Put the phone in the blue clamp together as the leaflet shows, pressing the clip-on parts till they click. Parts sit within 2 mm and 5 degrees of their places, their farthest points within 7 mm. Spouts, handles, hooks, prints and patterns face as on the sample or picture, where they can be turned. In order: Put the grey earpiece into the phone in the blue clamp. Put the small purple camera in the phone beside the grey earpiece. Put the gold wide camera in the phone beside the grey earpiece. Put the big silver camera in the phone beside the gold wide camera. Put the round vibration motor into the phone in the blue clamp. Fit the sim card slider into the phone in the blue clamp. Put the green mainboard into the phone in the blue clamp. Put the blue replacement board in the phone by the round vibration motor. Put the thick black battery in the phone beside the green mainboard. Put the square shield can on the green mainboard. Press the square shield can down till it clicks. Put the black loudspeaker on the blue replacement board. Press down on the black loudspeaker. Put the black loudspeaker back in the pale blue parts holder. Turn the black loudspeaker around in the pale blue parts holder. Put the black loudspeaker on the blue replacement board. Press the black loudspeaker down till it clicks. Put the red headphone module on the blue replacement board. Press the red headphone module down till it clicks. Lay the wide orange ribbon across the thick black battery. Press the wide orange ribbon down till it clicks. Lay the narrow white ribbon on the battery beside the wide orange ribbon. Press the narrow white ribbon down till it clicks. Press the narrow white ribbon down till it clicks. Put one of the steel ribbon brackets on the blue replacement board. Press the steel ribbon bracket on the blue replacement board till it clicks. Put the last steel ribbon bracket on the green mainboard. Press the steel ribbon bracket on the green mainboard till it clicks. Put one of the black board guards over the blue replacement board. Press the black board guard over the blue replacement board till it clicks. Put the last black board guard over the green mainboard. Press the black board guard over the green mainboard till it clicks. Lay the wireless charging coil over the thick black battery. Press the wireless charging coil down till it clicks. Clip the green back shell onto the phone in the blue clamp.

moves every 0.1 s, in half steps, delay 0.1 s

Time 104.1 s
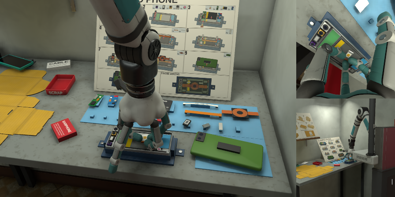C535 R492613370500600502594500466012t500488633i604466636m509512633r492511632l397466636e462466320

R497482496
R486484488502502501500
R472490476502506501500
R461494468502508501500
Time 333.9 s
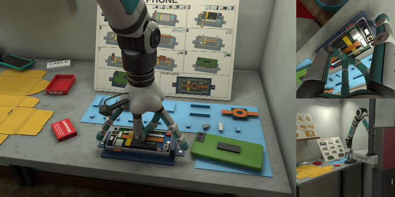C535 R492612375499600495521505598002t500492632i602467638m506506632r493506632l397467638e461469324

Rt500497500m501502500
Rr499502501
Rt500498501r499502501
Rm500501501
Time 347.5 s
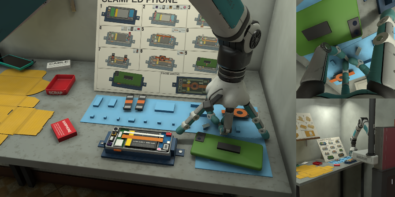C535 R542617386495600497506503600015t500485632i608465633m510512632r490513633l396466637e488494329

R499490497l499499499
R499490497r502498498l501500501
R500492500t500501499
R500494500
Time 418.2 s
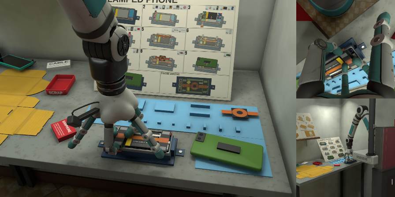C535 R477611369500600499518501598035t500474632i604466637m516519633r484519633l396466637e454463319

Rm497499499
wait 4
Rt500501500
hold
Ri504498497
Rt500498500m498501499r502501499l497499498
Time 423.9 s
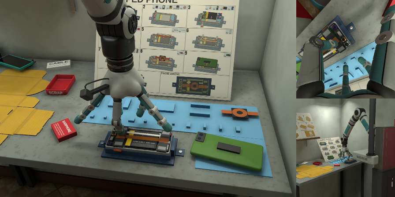C535 R480609385500600494518506598076t500455645i613463629m527538647r473538646l387463629e455469328

Rt500497505
hold
R499534497
R499526497
R499516497t500496503
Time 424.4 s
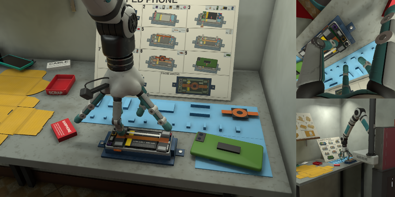C535 R480608386500600494518506598076t500455647i613463629m527538647r473538646l387463629e455469327

R499504497
R500492496
R500480496
R500470496t500499499
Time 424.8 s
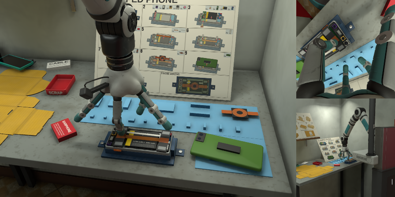C535 R480607386500600498518502598078t500452650i613463629m527538647r473538646l387463629e454467325

R500476496t500502497
hold
Rt500502498
hold
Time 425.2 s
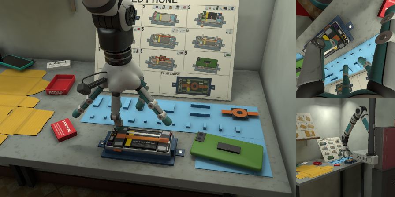C535 R480603386500600500518500598077t500454647i613463629m527538647r473538646l387463629e453465322

hold
R517500502502494501500t500502500m499499500r500499500
R535500507502484501500t500505496m497496497r502496498
R560500514503472499500t500509492m495493493r504493494
R581500518503464499500t500510489m494491490r506492490
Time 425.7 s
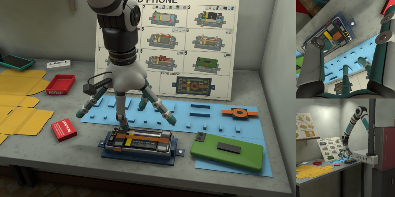C535 R484603386500600500513500599073t500456646i613463629m527536646r473536646l387463629e455466323

R593500520503458499500m497496494r503496494
R597500522504456497500m497497494r503497494
R597500522504456497500t500501498m498498495r502497495
R597500522504456497500t500501499r502497496
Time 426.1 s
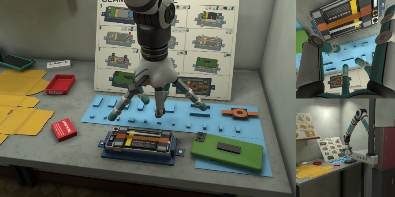C535 R503604391500600502483498598054t500466635i613463629m521528637r479529637l387463629e464471326

R597500522504456497500t500501498m499499498
R597500522503454495500t500503501i499500501m498497499r502497499l501500501
R597500522503454495500t500499502m500499500r500500499l500500499
R596500524505456496500t500501500m499499500r501499500
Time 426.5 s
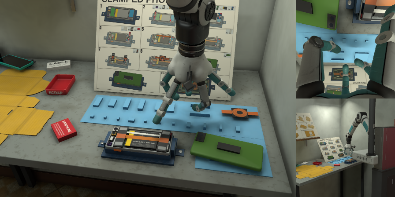C535 R526604397501600505447496585047t500468634i613463629m518525633r481525633l387463629e477483329

R596500524504456497500t500500498m501501500r499501500
R597500522503456495500l496499497
R591500521503458495500l496499496
R581502518503462495500
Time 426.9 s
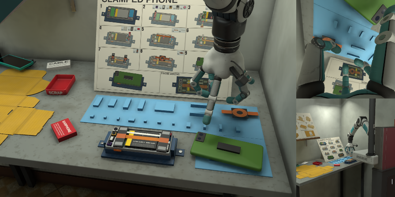C535 R545604402501600507425496566048t500468633i613463629m519526633r481526633l390464632e485492331

R562516515502472496500l499500499
R540528510504482497500
R519534503503490499500
R506528501501496498500
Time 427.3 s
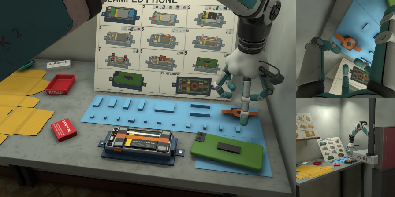C535 R559608406501600508412497548048t500468633i612463629m519526633r481526633l387464629e492506333

R500516500
hold
hold
hold
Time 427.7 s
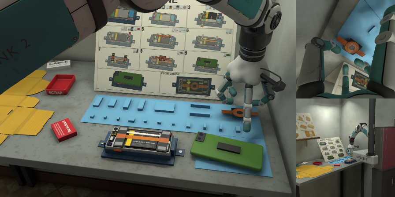C535 R560612406501600509411497546048t500468633i612463629m519526633r481526633l387464629e493510334

hold
hold
hold
R496498498
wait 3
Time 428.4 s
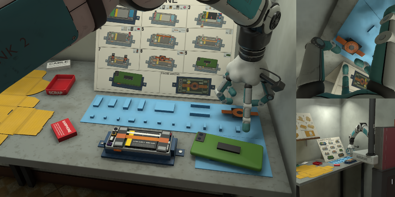C535 R560612406501600509412497546048t500468633i612463629m519526633r481526633l387464629e493509334

R496512500
R494524499
R494528499
R496520498
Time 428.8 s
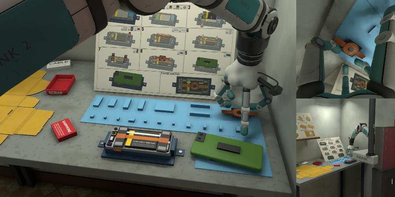C535 R559616406501600508412497546048t500468633i612463629m519526633r481526633l387464629e493511334

R498512499
hold
hold
hold
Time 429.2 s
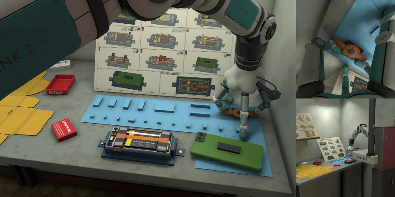C535 R559618406501600509412497547048t500468633i612463629m519526633r481526633l387464629e493512335

Rt500503500m498497500r502497500
Rt500504500m497496500r503496500
hold
hold
Rt500498500m499499499r501499499l501500501
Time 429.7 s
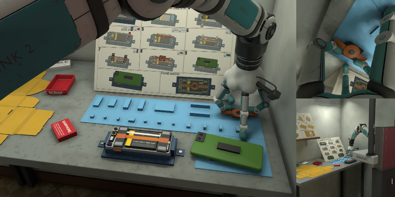C535 R559618406501600509412497547041t500471633i612463629m517523633r483523633l387464629e493512335

Rt500499499i498501502m499498498l505501504
Rt500502499i496501503m497496499r503497499l506502505
Rt500504498i496502504l506502505
Ri496502504m498497500l505501504
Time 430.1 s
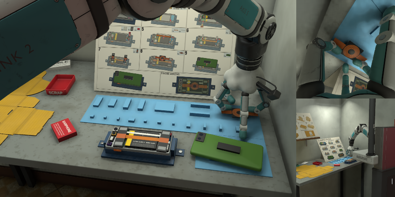C535 R559618406501600508412497547038t500471633i611464631m515522633r485520632l392465633e493512335

Ri494502505m499497499l505501504
Rt500501500i496501503
R498498499i497501502l501500501
R498496499t500500501i497501502m500498499l498500499
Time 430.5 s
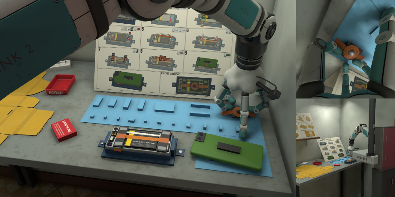C535 R559618406501600508412497547035t500472632i610464632m515521633r486519632l397466637e493512335

R498494499i497501503l497499498
R498492499i498501502l497499497
R499490497i499500501m500499500r499500501l497499498
R499488497i502500498l497499498
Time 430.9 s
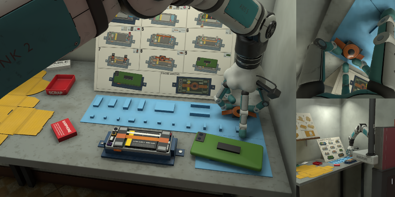C535 R559617406501600508411497546036t500472633i608465634m515520633r486519632l394465635e493512335

R501488498t500500499i504499496
R500490500l499500499
R498492499l498500498
Rl497499497
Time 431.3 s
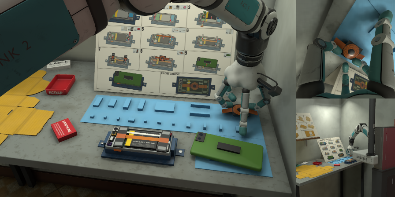C535 R559615406501600509412497547037t500471633i607466635m516521633r485519633l392465634e493511334

hold
Ri505498496
hold
hold
R499478497
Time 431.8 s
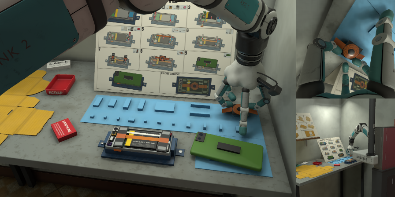C535 R559615406501600509412497547037t500471633i609465633m516521633r485519633l392465634e492510334

R499460497
R496448495
R486452492
R466466484
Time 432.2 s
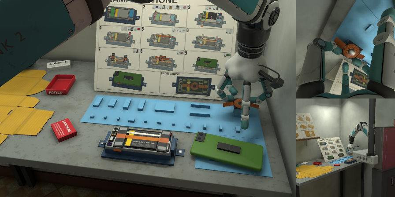C535 R558608406502600509412497547037t500471633i610464632m516521633r485519633l392465634e491506333

R445486475
R435496470
R431498468
R427498466500502500500m499499499
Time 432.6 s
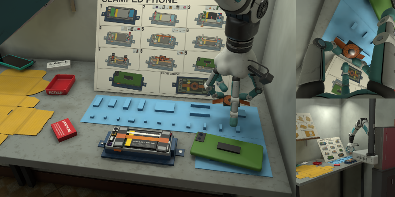C535 R547604401502600509412497547037t500471633i610464632m516521633r485519633l392465634e484490329

R427498466
R427498466
R429498467
R429498467
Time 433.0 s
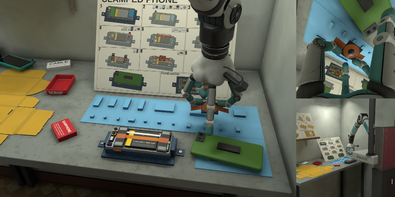C535 R533604395502600509412498547037t500471633i610464632m515521633r485519633l392465634e478481327

R429498467
R429498467499502502500
R429498467
R427498466
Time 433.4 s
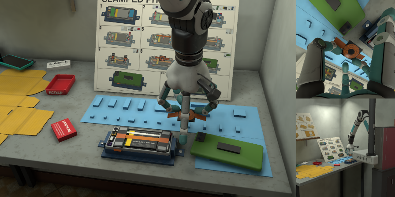C535 R518604388502600509412498548037t500471633i610464632m515521633r485519633l392465634e471473323

R427498466
R429498467
R433500469
R443506472
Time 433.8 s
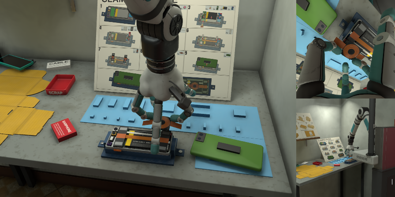C535 R502604381502600509412497548037t500471633i610464632m515521633r485519633l392465634e463466319

R455512478
R475518487500502500500
R492520494
R499514497
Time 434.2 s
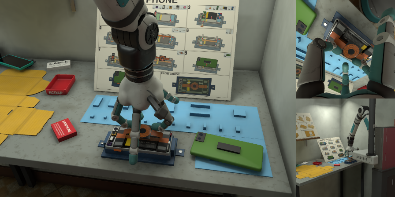C535 R492607377502600509413498549037t500471633i610464632m515521633r485519633l392465634e459464318

hold
hold
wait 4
R501500498
hold
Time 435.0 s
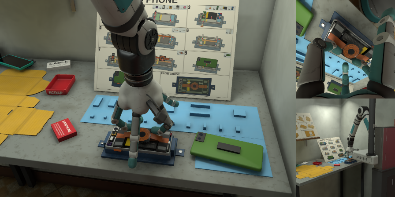C535 R492609377502600508413498549037t500471633i610464632m515521633r485519633l392465634e460465319

hold
R502498496
hold
R501500498
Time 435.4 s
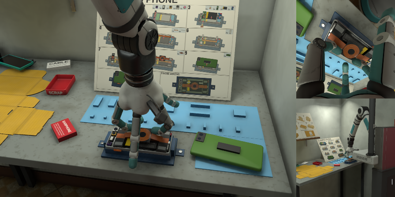C535 R492609376502600508413498549037t500471633i610464632m515521633r485519633l392465634e460465319

R500504500500498500500
R500510500
R500510500
R500508500
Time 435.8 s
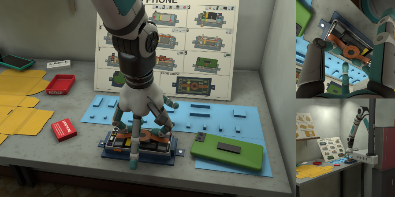C535 R492611377502600508412498548037t500471633i610464632m515521633r485519633l392465634e460466320

R499504497
R499502497
hold
hold
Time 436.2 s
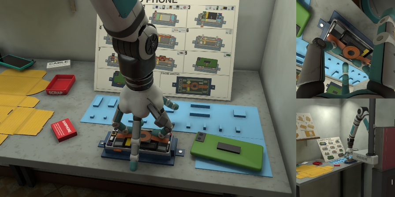C535 R492611377502600508412498548037t500470633i610464632m515521632r485519633l392465634e461466320

hold
Rt500501500i501500499m500499500l498499498
Rt500501500i501500500m500499500l499500500
Rt500499500m500501500r500501500
Rm501501500r499501500
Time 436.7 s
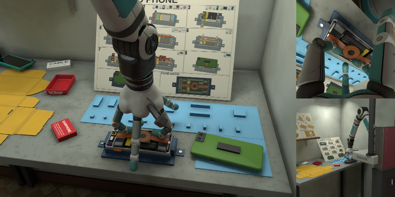C535 R492611377502600508412498548037t500470633i609465633m515521633r485519633l393465634e461466320

Rt500498500i500499500m501501500r499502500l500500501
Rt500498500m501501500r498502500l502500502
Rt500497501m503503500r498503500l502500501
Rt500498500i500501500m503503500l500499500
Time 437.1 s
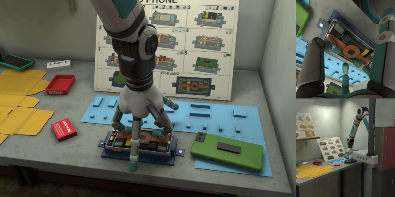C535 R492612377502600508412498548041t500468633i610464632m516523633r484521633l393465634e461466321

Rt500499500l498500498
Rr499501500
R501492498t500501500i503499497r498503500l497499497
R501480498l496499497
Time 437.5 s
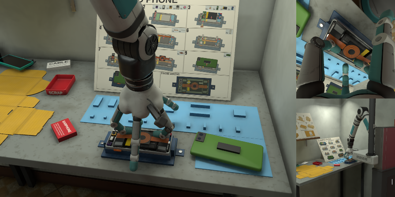C535 R492612377502600508412498548046t500467633i607466634m518525633r483523633l393465634e461466321

R498470499500504500500l496499497
R496466503499512502500i506498494l497499498
R489472508496528503500
R485482515495544504500i506498494
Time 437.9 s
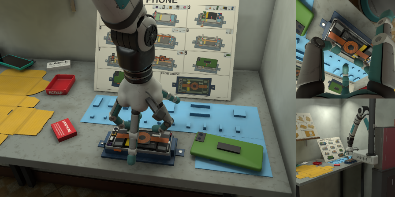C535 R491606377502600508416497554048t500468633i608465633m518526633r481526633l388464630e458463318

R483492518493550505500i504499496
R483496516493552505500l498499498
R484494514494546503500i504499496
R489494508495534502500i504498496
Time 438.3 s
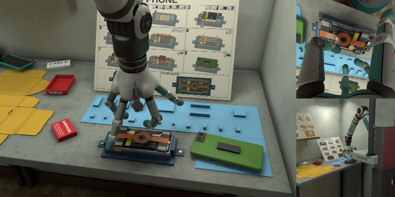C535 R488604381501600503438498578048t500468633i609465633m518526633r481526633l389464631e457464320

R495498504497520501500l499500499
R497500501
Ri504499496
hold
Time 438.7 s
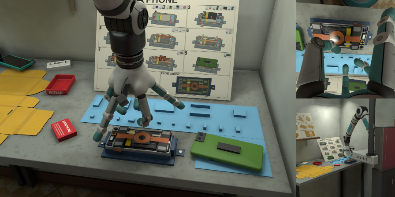C535 R486604382500600500452500588048t500468633i610464632m518526633r481526633l388463630e456465321

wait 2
R499500497t500497504m503503504r498503504
R497504496t500493508m505506508r496506508
R496506495t500492510m504506509r496506509
R497506494t500491509m506509510r494509510
